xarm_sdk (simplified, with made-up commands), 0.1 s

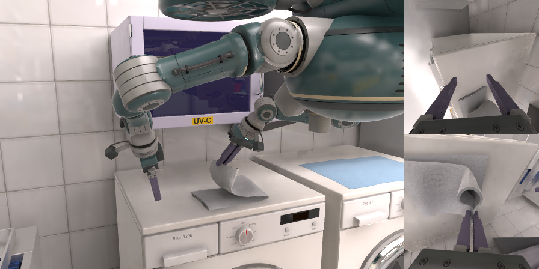R 403 115 110, 50 37 -78, 0 91 42, 5. L 341 348 90, 45 -24 -86, 88 0 47, 71. Camera -519 545 394, 91 -36 -18, -37 -93 -1
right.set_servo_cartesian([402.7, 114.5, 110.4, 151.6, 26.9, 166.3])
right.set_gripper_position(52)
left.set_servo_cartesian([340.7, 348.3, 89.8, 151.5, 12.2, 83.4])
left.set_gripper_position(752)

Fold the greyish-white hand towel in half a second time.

right.set_servo_cartesian([404.0, 138.2, 75.8, 150.6, 26.8, 165.9])
right.set_gripper_position(0)
left.set_servo_cartesian([340.4, 348.5, 89.5, 151.5, 12.2, 83.4])
